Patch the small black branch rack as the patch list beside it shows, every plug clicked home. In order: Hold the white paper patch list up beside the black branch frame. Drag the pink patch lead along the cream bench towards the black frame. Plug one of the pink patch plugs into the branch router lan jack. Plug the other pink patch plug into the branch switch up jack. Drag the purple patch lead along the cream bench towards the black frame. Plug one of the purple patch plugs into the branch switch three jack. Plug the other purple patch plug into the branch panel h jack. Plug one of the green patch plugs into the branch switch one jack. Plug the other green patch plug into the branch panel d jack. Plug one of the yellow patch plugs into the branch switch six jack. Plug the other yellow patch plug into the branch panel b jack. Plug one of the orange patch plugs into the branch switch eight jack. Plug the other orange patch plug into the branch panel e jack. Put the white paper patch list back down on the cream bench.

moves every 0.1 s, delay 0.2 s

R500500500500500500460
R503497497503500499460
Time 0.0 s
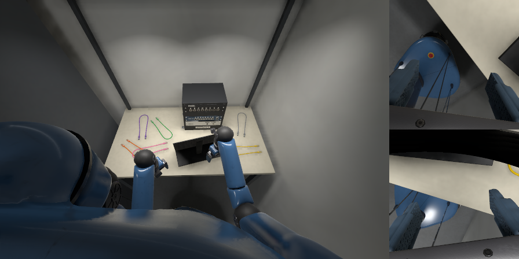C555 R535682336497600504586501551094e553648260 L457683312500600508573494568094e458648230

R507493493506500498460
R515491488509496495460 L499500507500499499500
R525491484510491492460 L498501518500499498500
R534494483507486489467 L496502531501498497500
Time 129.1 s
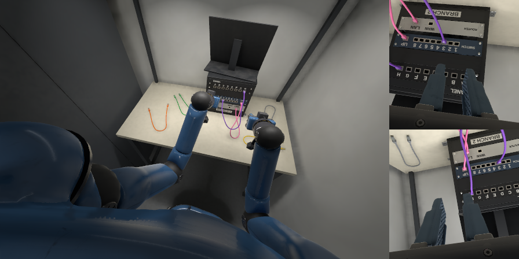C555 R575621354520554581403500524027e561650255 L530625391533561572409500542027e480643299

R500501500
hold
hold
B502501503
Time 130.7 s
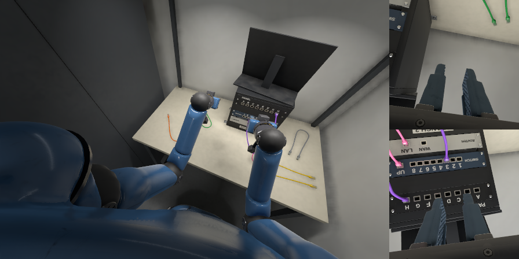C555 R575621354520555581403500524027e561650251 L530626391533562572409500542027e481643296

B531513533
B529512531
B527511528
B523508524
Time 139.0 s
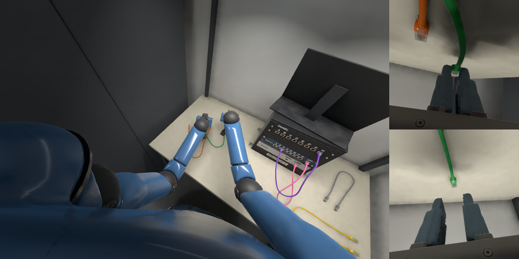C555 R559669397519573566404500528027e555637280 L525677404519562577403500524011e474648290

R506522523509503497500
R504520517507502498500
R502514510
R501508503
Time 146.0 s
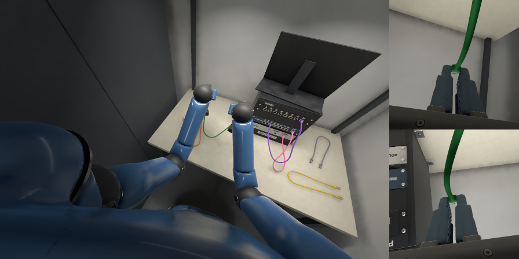C555 R562631379524566571405500532011e555641274 L524625404519562576403500524011e482639305

hold
R506498495 L507501495500501500500
R515497489 L517504491501503500500
R525495482 L530507484501506499500
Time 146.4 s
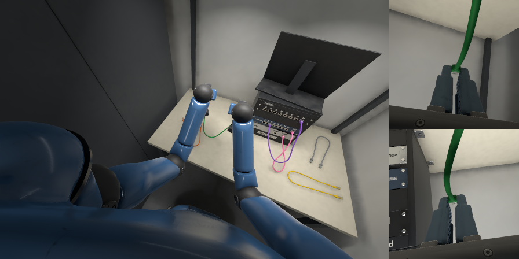C555 R565630377524565572405500532011e556641274 L527625403520561576403500525011e483639305

R534493477500499500500 L539510479502507499500
R539492475501499500500 L542510475502507499500
R540492475 L543510474502508499500
R540492476 L542511474501508498500
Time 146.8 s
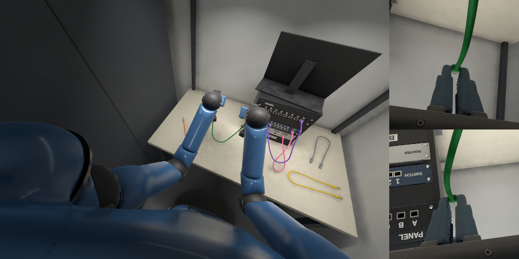C555 R580627368523565572405500531011e561644269 L543629393528559576406501535011e486641299

R541492477500500499500 L541512475501507498500
R542493477 L541512475501507499500
R542494477 L542511474501506499500
R543494477501500500500 L542511474502506499500
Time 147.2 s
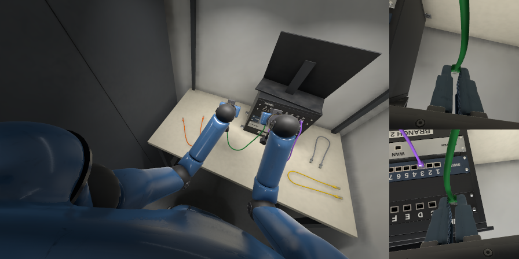C555 R598624357524564573405500531011e569646264 L562635382538557573411502545011e490642293

R543495477 L542511475502505499500
R542496476 L542511475501505498500
R542496476 L542511476500505498500
R541497477 L541511477500504499500
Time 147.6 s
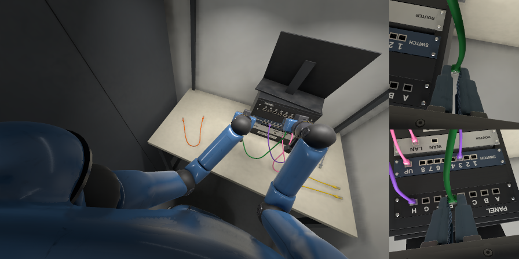C555 R615622348523564573405500530011e577646260 L579639372543555572414502551011e495642288

R538498478 L539510478501504499500
R530498482 L531508483
R520499488 L520505489500502500500
R509499495 L509503494
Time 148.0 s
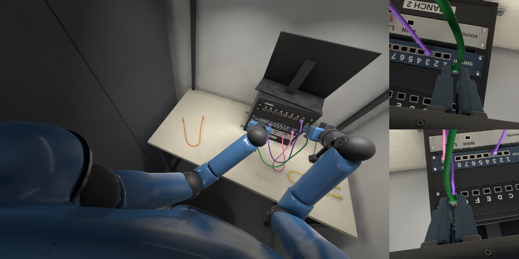C555 R631621338523564573405500530011e584646257 L596644363548553570416503555011e501639286

R502499499
hold
hold
hold
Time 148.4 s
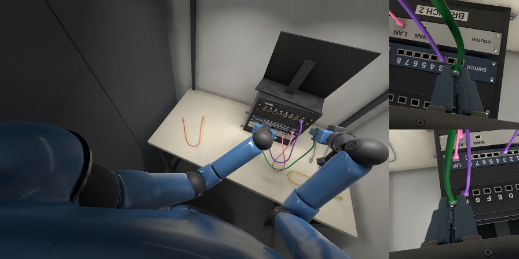C555 R634621337524564573405500531011e586645256 L598645361548554569417503556011e503638286

hold
hold
L502506507504503497500
L504512514507505495500
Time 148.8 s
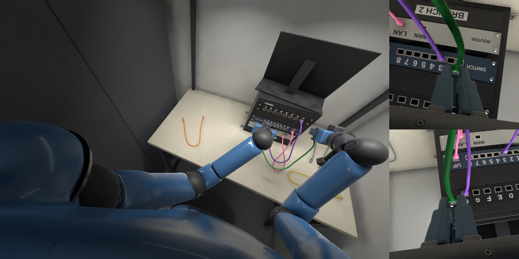C555 R634621337524564573405500531011e586645256 L598645362549553569418503557011e502638286

L504513515507506494500
L504511512507506495500
L503508510
L504503508501501499500
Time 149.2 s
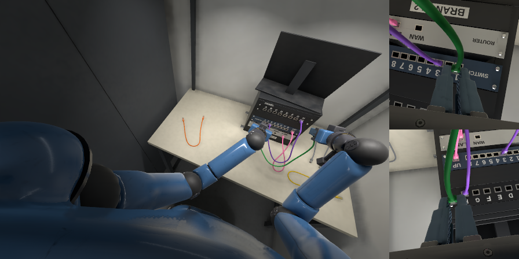C555 R634621337524564573405500531011e586645256 L600650367558542570422503563011e499640286

L504500508
L503500508
L502500505
L501499503
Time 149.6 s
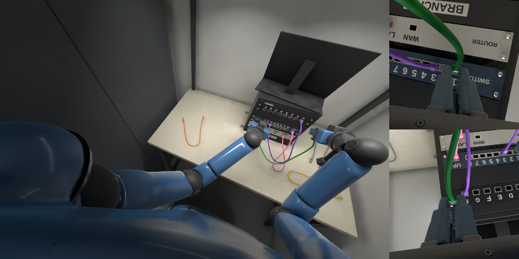C555 R634621337524564573405500531011e586645256 L602651371559541569423503564011e500639289

L500500503
L499500503
L498501503500499500500
L497501504498499502500
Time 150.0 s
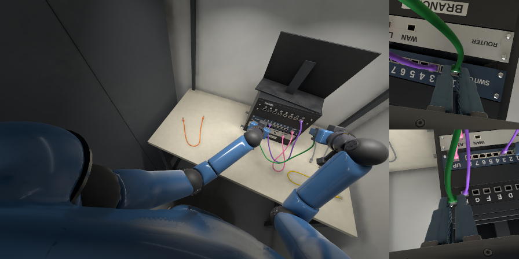C555 R634621337524564573405500531011e586645257 L602651372559541569423503564011e500639290

L497501504493499505500
L498500505489497507500
L500499505487496509500
L500498505488495510500
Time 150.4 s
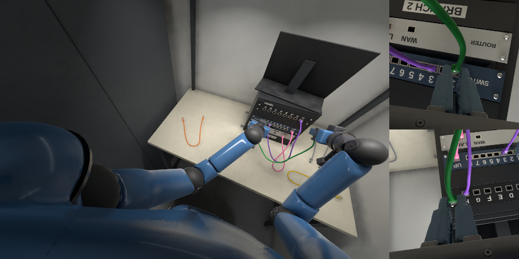C555 R634621337524564573405500531011e586645257 L602651372554554564422505562011e503636292

L501498504493492509500
L501499504498491508500
L503499503503491506500
L503499502505491503500
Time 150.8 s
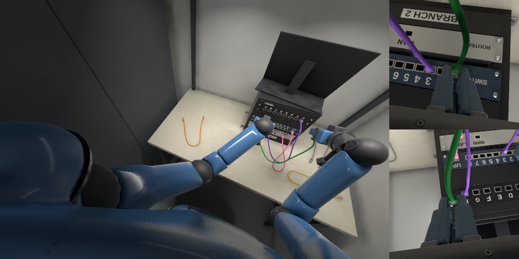C555 R634621337524564573405500531011e586645257 L602651373541567562416500554011e512628296

L502499500503493499500
L502498501500495495500
L501498501500497495500
hold
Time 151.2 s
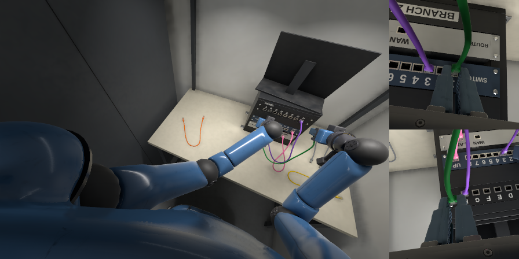C555 R634621337524564573405500531011e586645256 L603651373533564569410499544011e515626294

L501499500
hold
L501499500502501499500
L501498500508501496500
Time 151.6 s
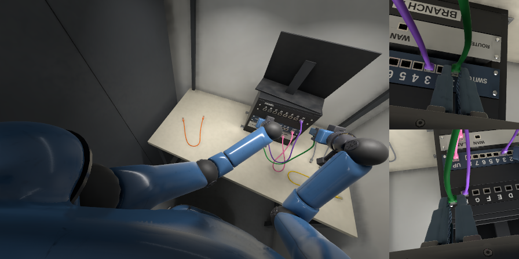C555 R634621337524564573405500531011e586645256 L603651373534564570410500543011e514627294

L501497500515500492500
L501496499518500491500
L500496499519500491500
L500496499519500490500
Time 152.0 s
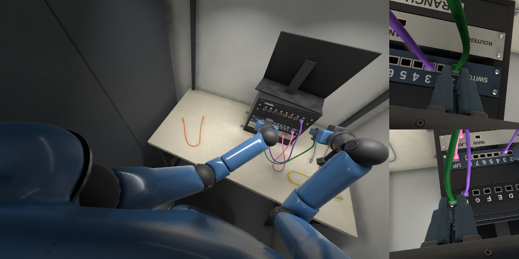C555 R634621337524564573405500531011e586645256 L603650373539543582410500543011e510632289

L500496499518500491500
L500497500517501492500
L500498501515501493500
L501499501
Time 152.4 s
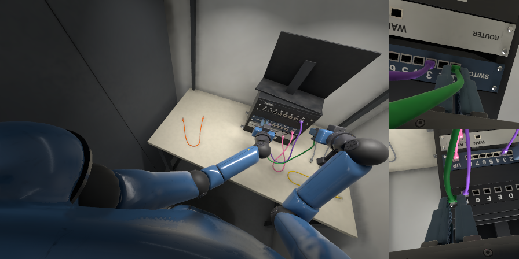C555 R634621337524564573405500531011e586645256 L603649373543517589410500544011e506636286

L502500503
L502500504499500500500
L502500505
hold
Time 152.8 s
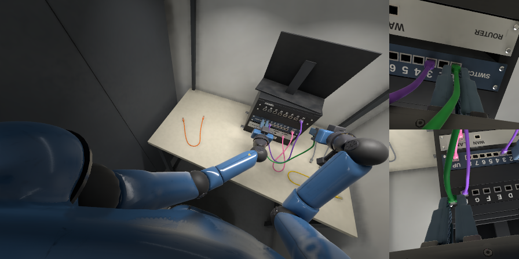C555 R634621337524564573405500531011e586645257 L604650374544511589410500544011e507636287

hold
L500500500
L498500496
hold
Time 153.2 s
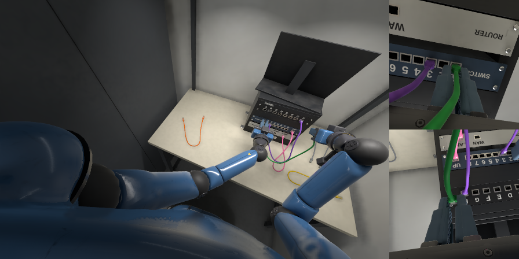C555 R634621337524564573405500531011e586645257 L604649374544511589410500544011e507636286

L498500496
hold
hold
hold
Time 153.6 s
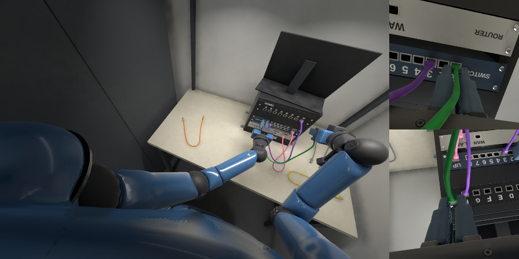C555 R634621337524564573405500531011e586645256 L603649373544511589410500544011e506636285

L499500498500500500510
L500500499500500500507
L499499497499500501500
L497498493497500502513
L493495488492500504500
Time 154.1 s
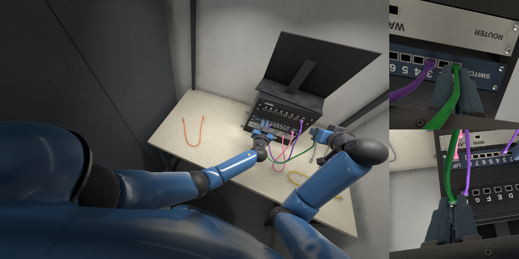C555 R634621337524564573405500531011e586645256 L603649373544512589410500544021e506636286

L491490485488500506500
L490483481485500508500
R499499500 L489476480483500508506
R497499502 L485472483485501507500
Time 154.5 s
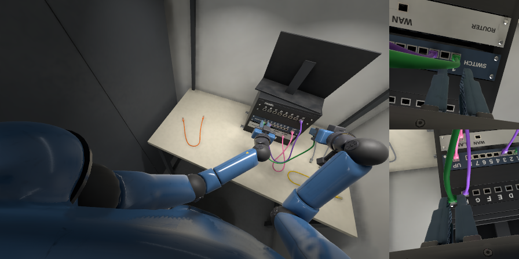C555 R634621337524564573405500531011e586645256 L600645367542529586410500544024e503639283

R493500504501500500500 L479471488489503506500
R487500509 L468475496493506504500
R482500512501500500500 L458480503496508502500
R479500514502500499500 L453484506497508502500
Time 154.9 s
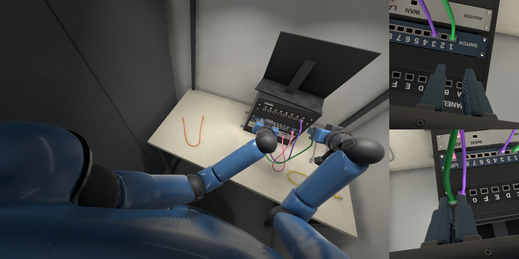C555 R631621339524563574405500531011e584646257 L590633361543547577413500549026e500640284

R478500516 L452486505497509502500
R477500518502500500500 L452489502497512503500
R474500520504500500500 L452493499496514504500
R471501522506500500500 L453496495495516505500
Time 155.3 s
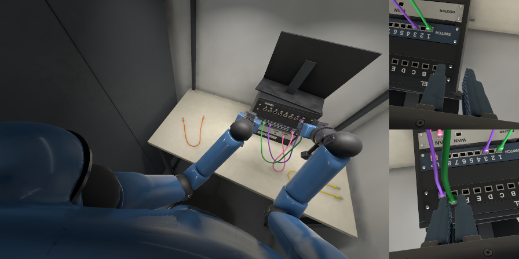C555 R621621346524561576405500531011e579646258 L570626362553552566422500563026e489645285

R470502523506500500500 L456498493495517505500
R476503518504500499500 L465498495496514504500
R484502511503499499500 L476498498497509503500
R493501505 L488499500499504502500
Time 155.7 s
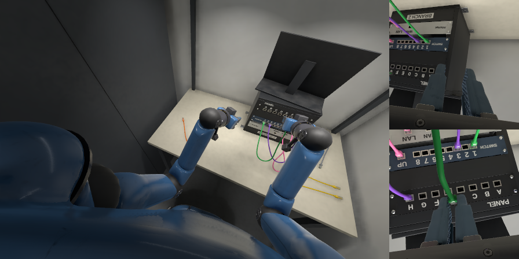C555 R609622356525555580405498531011e573648258 L552624359564560548440500580026e479647288

hold
hold
hold
hold
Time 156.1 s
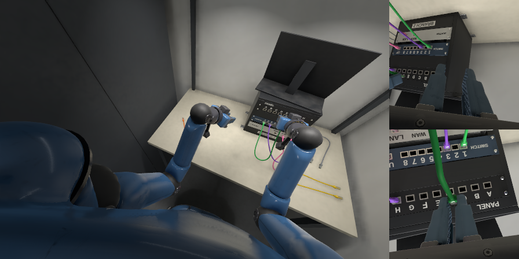C555 R607623357524554581405498530011e572648258 L548624359565561545443500582026e478647290

hold
R499499500 L499500501
L499500501
L499499501
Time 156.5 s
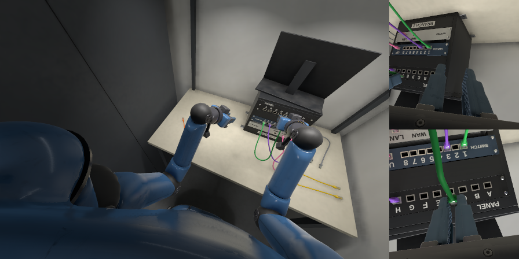C555 R607622357524554581405498530011e572648258 L548624359565561545443500582026e478647290

hold
hold
hold
R503506506504498499500
R507512512508495498500
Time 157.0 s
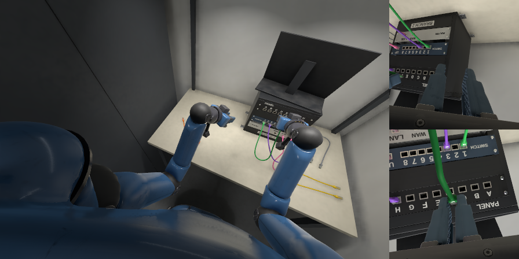C555 R607622357524554581405498530011e572648258 L548624360565561545443500582026e478647290

R508514512509494498500
R507511511508495498500
R505507510505497499500
R504503508
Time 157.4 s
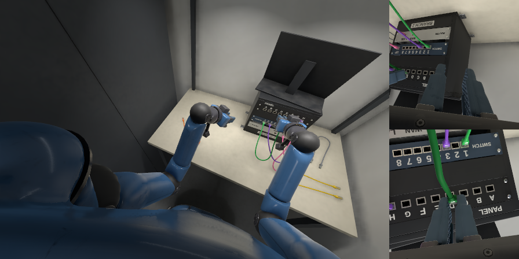C555 R610627362520544587403498523011e571650252 L548624360565561545443500582026e478647290

R504501508
R503500508
R502499505
R502500502
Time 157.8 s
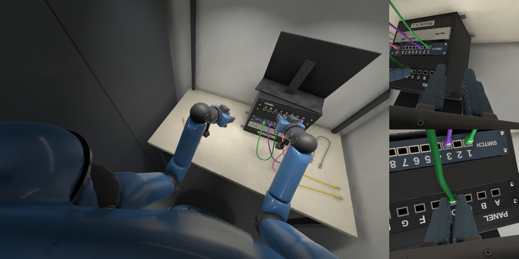C555 R612629366519541589402497522011e572649254 L548624360565561545443500582026e478647290

R502500501
R503501500
R504501500
R504501500498500500500
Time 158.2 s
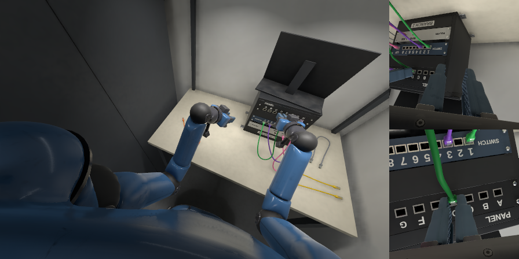C555 R613629367518542589402497521011e573649255 L548624360565561545443500582026e478647290

R503500501492501502500
R503500502487503505500
R503499502485504505500
R502498503485505504500
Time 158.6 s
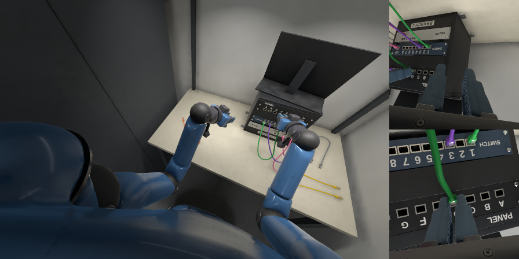C555 R613629367518549585403497522011e576647260 L548624360565561545443500582026e478647290

R502498503488507500500
R501498503493509496500
R500499502497509495500 L500500500
R499499501499509495500
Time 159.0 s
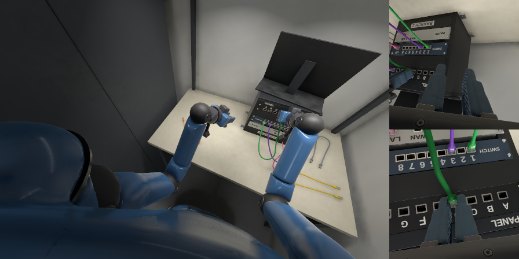C555 R613629367523566572405499531011e576642270 L548624360565561545443500582026e478647290

R499499501502507498500
R500499501505505502500
R500499501
R500499500501501501500
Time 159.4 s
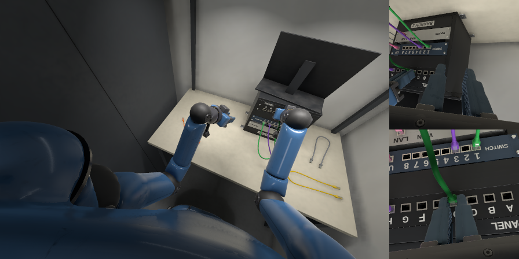C555 R613628368534564569410501543011e574643270 L548624360565561545443500582026e478647290

R499499500
hold
R499499500502500499500
R499498500508500496500
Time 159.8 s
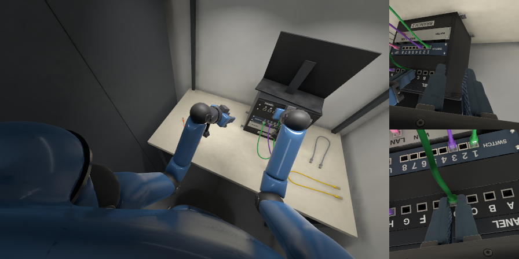C555 R613628368534564569410500544011e573643270 L548624360565561545443500582026e478647290

R499497500515499493500
R500496500518499492500
R500495499519500491500
R500496499519500491500
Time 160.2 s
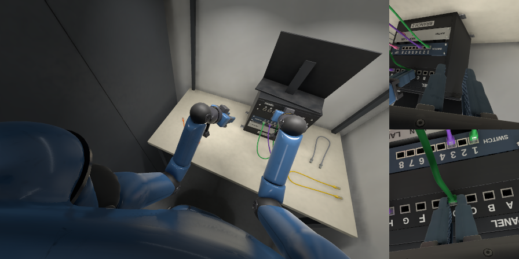C555 R613628368538547580410500543011e570647260 L548624360565561545443500582026e478647290

R500496500519500491500
R500497500517500491500
R500497500515500493500
R500498502
